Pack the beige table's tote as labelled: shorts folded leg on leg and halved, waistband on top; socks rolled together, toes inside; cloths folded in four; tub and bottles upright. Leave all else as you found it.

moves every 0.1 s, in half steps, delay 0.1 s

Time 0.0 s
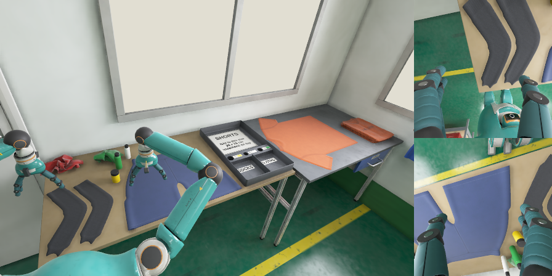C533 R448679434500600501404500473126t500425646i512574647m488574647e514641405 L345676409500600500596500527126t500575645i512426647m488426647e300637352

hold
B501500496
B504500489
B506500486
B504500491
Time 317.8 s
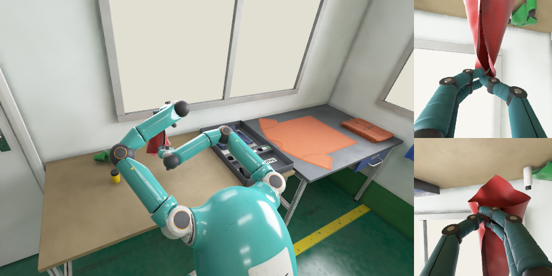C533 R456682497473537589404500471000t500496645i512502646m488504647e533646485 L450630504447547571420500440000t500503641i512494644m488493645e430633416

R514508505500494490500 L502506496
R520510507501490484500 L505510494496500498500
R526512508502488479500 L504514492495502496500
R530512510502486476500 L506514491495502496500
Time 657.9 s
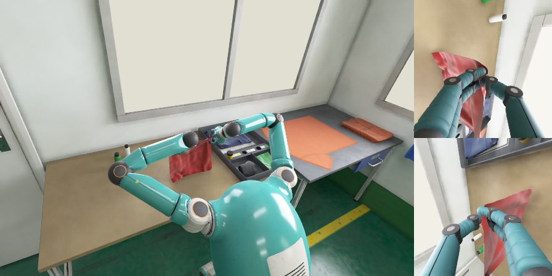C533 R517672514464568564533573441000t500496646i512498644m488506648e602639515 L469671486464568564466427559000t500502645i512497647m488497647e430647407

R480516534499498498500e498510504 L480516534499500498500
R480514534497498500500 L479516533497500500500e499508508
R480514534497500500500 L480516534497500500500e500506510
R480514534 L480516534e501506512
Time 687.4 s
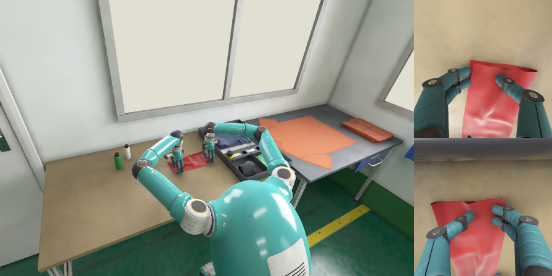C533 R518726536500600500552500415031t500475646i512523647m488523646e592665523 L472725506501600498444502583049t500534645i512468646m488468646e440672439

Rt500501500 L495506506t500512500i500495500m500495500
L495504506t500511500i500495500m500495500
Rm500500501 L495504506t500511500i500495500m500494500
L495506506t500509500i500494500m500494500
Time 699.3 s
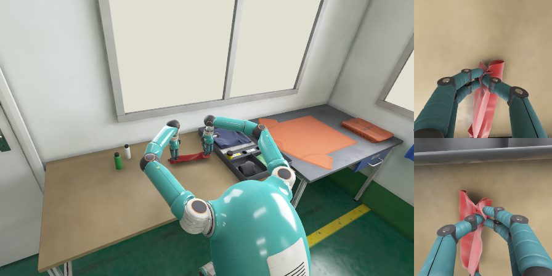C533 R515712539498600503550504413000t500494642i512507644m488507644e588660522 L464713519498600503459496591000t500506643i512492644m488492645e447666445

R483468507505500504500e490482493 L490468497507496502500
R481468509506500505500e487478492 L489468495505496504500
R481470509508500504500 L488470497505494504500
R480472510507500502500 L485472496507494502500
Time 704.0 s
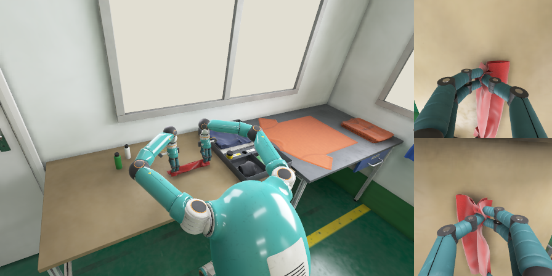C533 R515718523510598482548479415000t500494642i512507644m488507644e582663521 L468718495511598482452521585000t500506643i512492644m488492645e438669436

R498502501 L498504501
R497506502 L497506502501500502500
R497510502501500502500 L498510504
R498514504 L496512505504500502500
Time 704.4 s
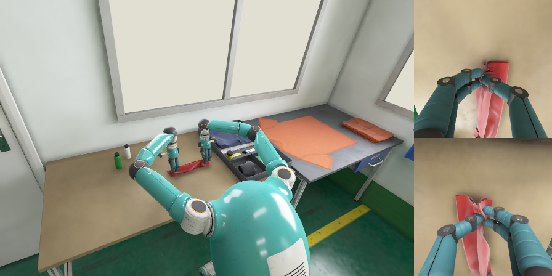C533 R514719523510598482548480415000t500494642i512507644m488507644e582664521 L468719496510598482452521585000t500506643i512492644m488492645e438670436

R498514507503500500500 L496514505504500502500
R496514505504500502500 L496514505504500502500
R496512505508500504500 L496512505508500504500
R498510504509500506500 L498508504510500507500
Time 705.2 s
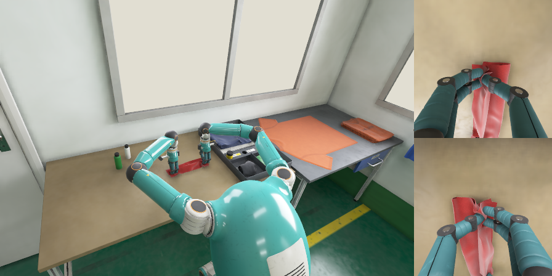C533 R513724526502600497550496413000t500494642i512507644m488507644e586665522 L467724498501600497451503587000t500506643i512492644m488492645e435671432

R498504501509500506500 L498504501509500506500
R500502500505500504500 L500502500507500502500
L500502500
hold
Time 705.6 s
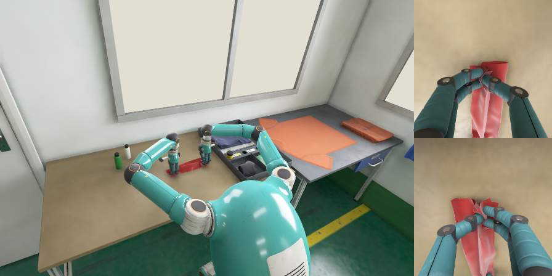C533 R513725526500600500550501413000t500494642i512507644m488507644e588664522 L466725498500600501450499587000t500506643i512492644m488492645e434671430

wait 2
R500502500503500500500 L500502500
R500504500
L498504501
R500504500
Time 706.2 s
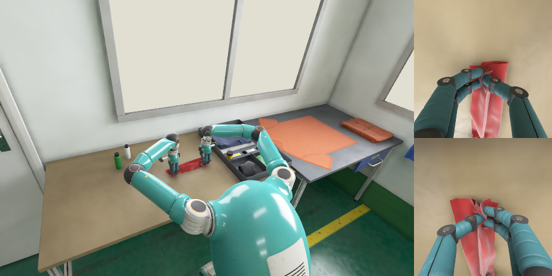C533 R513725526499600502550502413000t500494642i512507644m488507644e588664523 L467725498500600501450499587000t500506643i512492644m488492645e434671430

R500504500 L500502500
Rt500511494i500490496m500491496 L502502499t500488494i500510496m500510495
R502504496t500508497i500493498m500493498 L502502496t500492496i500506498m500507497
R504500495t500507497i500494498m500495498 L502500493t500493497i500505498m500506497
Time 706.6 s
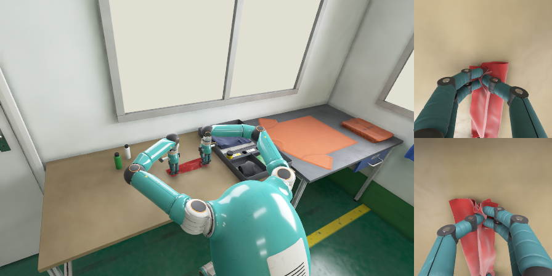C533 R513725526499600502550502413000t500494642i512507644m488507644e588665523 L467725498500600501451499587000t500506643i512492644m488492645e434671430

R504496495t500501500i500499500m500499500 L502498493t500499500i500501500m500501500
R504496495t500491502i500507501m500508502 L504498495t500509502i500493501m500494501
R504498495t500488503i500509502m500510503 L504498495t500512503i500491502m500492502
R504498495t500485502i500512501m500514502 L504498495t500515502i500488502m500489501
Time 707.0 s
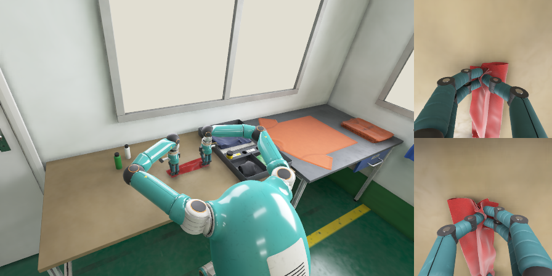C533 R514725524499600502550502413002t500490644i512510645m488509645e589664523 L467725497500600501450499587003t500509644i512489645m488489646e434671429

R502498493t500490501m500509501 L504500495i500492501
R502498493t500493500i500507500m500507500 L504500495t500508500i500493500m500493500
R504500495t500496500i500505500m500504500 L504500495
R504500495t500495500i500506500m500506500 L504500495t500505500i500494500m500494500
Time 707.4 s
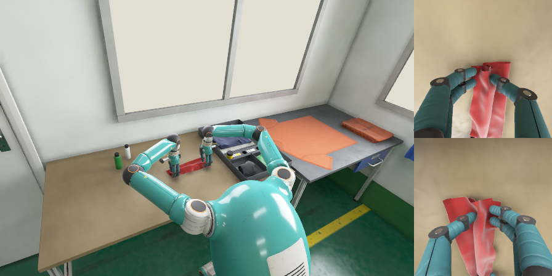C533 R515724523499600502550502413026t500478645i512521646m488521647e590664523 L468725496500600501450499587026t500523645i512479646m488479647e433671429

R502500493 L502500493t500504500
R502500493t500494500i500506500m500507500 L502500493t500506500i500494500m500494500
R504500495 L504500495
R504500495t500494500i500506500m500506500 L504500495t500506500i500494500m500494500
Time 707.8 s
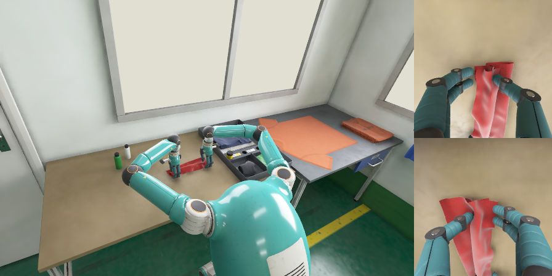C533 R516724522499600502550502413039t500471645i512527646m488528647e590664523 L469725494500600501451499587039t500529645i512473646m488473647e433671428

R504500495 L504500495
R504500495t500494500i500506500m500506500 L502500493t500506500i500493500m500493500
R502500493 L502500493i500495500m500495500
R502500496 L504500495
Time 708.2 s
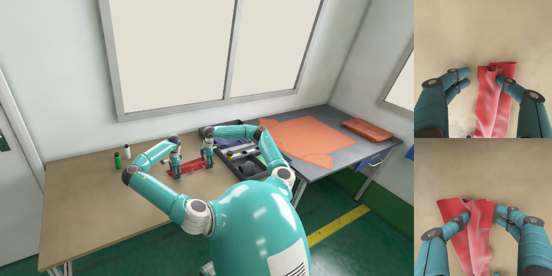C533 R516725521499600502550502413049t500466645i512532647m488533647e591664523 L469725493500600501450499587049t500534645i512468646m488467647e432670427

R502500499i500502500
hold
hold
R498494504 L498494504500498500500t500499500i500501500m500501500
R496488505499498498500t500501500i500499500m500499500 L498488507500496500500t500499500i500500501
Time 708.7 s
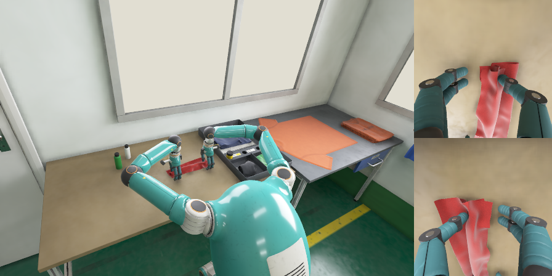C533 R516724520499600502550502413053t500464645i512535646m488535647e591664523 L470724492500600501450499587054t500536645i512465646m488465647e432670427

R495484506497494500500 L498484507500496500500t500496500i500503500m500503500
R494486509 L499486508498496501500t500497500i500503500m500503500
R493492515500498500500 L495492514t500495499i500504499m500504499
R490500520 L492498516t500489497i500509498m500509498
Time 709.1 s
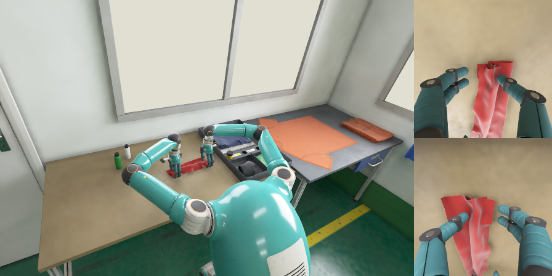C533 R515721523500600500552501415052t500465645i512534646m488534647e590663523 L469721495499600500448499585047t500533645i512468646m488468647e434669429

R487502522t500504500i500497500m500497500 L490502517t500499500i500501500m500501500
R487500522t500501500i500499500m500499500 L491502519t500493499i500506499m500506499
R488500521t500504500i500497500m500497500 L493500520t500500502i500501501m500501501
R489502518t500499500i500499500m500499500 L491500519t500496500i500503500m500503500
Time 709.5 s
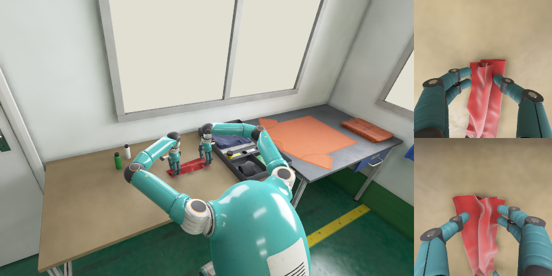C533 R513721527500600500552501415049t500467645i512533647m488533647e587664522 L467721498499600500448499585037t500527644i512473646m488473646e435670432

R492504513i500500501m500500499 L494504512t500488497i500510498m500510498
R496508505i500501500m500501500 L498508504t500498500i500501500m500501500
R500510500 L500510500t500503501i500499501m500499501
R500510500 L500512500
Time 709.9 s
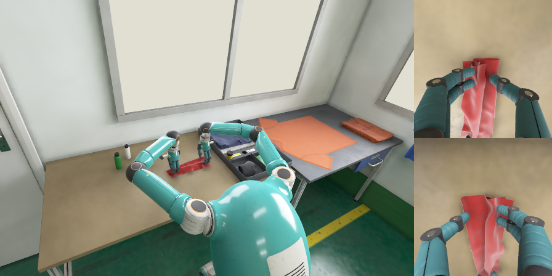C533 R511723529500600500552501415049t500466645i512532647m488532646e586665522 L466723501499600500448499585025t500520644i512478645m488478645e436670433

R500512500 L500512500
R500512500 L500510500
L500506500
hold
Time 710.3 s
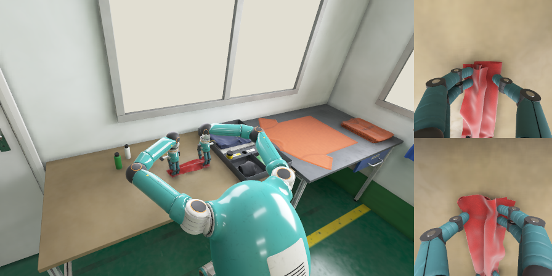C533 R511725529500600501552501415049t500466645i512533647m488533647e586666522 L466725501499600500448499585034t500526645i512475647m488475647e436671433

hold
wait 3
R500502500 L500502500502500499500
R500504500
R500504500 L500504500
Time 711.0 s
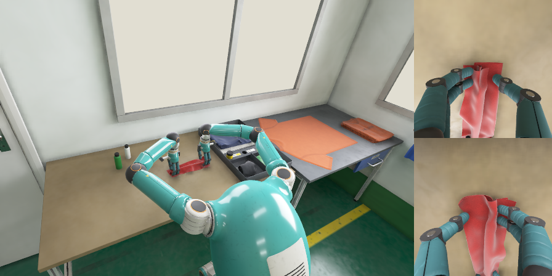C533 R511725529500600501552501415049t500466645i512533647m488533647e586666522 L466725501500600501448499585034t500526645i512475647m488475647e435672432

R500504500 L500506500
R500504500
R500506500
R500506500
hold
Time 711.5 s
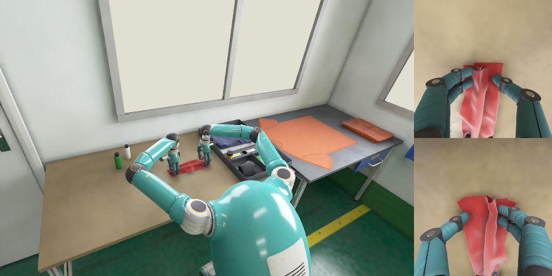C533 R511726529500600500552500415049t500466645i512532646m488533647e586667522 L466725500500600501448499585034t500526645i512475646m488475646e435672432

Lm500499500
Rt500498500i500502500m500502500 Lt500503500i500496500m500496500
R502504499i500503500 L500506497i500495500m500495500
R500504497t500496500i500505501m500505500 L502504496t500504500i500493500m500493500
R502504496i500506501 L504504495t500504500i500492501m500492501
R502504496t500496500i500508501m500507500 L505504494t500505500i500492501m500492501
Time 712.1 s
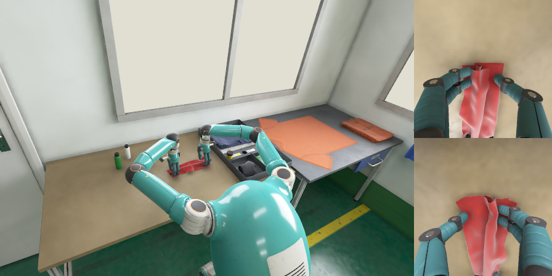C533 R512726529500600500552500415054t500463645i512534646m488535646e586667522 L467725500500600501448499585043t500530645i512470646m488470646e435672432

R502504496i500508500m500507500 L502504493t500505500i500491501m500491501
R502504496t500496500i500509500m500507500 L502506493t500505500i500491500m500491500
R503504498i500508500m500506500 L504506495t500505500i500490500m500490500
R503504498t500496500i500509500m500507500 L504506495t500505500i500491500m500491500
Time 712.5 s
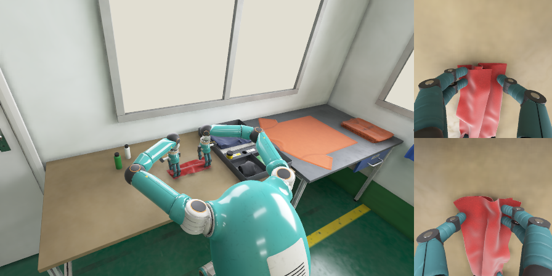C533 R512726528500600500552500415065t500459645i512541646m488542646e586667523 L467725499500600501448499585056t500536645i512462646m488462646e435672431

R504504495 L504506492t500505500i500491500m500491500
Rt500496500i500508500m500506500 L504504492t500506500i500491500m500491500
R503504498i500506501 L502504493t500505500i500492500m500492500
R503504498t500496500i500506501m500505500 L502506493t500506500i500492500m500492500
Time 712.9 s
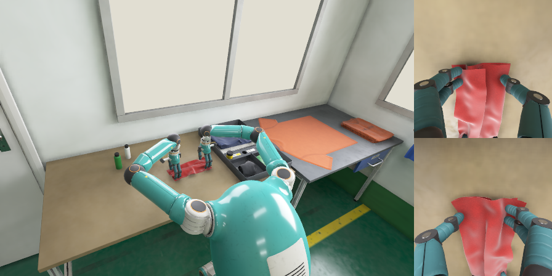C533 R513726527500600500552500415076t500455645i512549646m488548646e587667523 L468725497500600501448499585073t500542645i512452646m488452646e434672430

R502504496i500504501 L502506493t500505500m500494500
R504504495t500496500i500504500m500505500 L502504493t500506500i500493500m500493500
Ri500503500m500501500 L504506495i500495500
R502504496t500495500i500504500 L504506495t500506500i500494500m500494500
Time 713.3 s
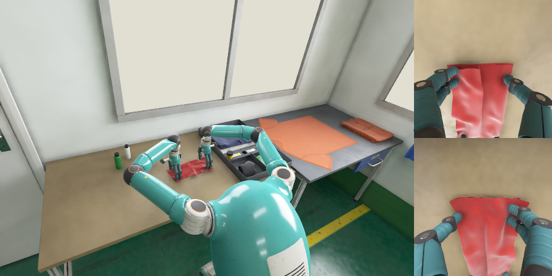C533 R513726526500600500552500415083t500451645i512552646m488552646e587667523 L469725496500600501448499585085t500548645i512446646m488446646e434672430

R502504496 L504504492i500496500
R502504496t500496500i500504500m500501500 L504506492t500506500i500495500m500494500
R502504496t500497500 L504506495i500497500m500496500
R502504496t500496500i500505500m500504501 L504504495t500506500i500496500m500495500
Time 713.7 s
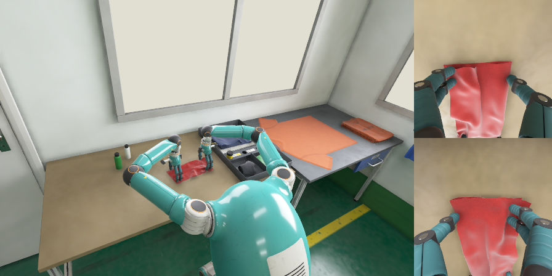C533 R513726525500600500552500415089t500447645i512555646m488552646e588667523 L470726495500600501448499585095t500554645i512442646m488441646e433672429

R503504498 L502506493
R502504496t500496500i500505500m500505501 L502506493t500506500i500495500m500495500
R504504495m500504500 L504504492
Rm500504500 L502506493i500498500m500498500
